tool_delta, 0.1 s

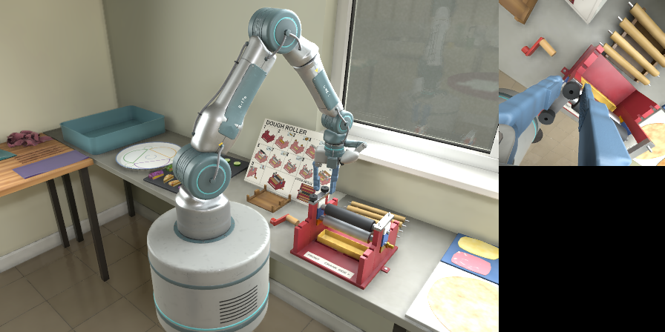R 276 649 1172, 0 100 0, 96 0 -28, 34. Base. Camera 838, 0 43 90, 100 0 0

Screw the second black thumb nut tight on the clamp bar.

R508498500500501445500 B500500500
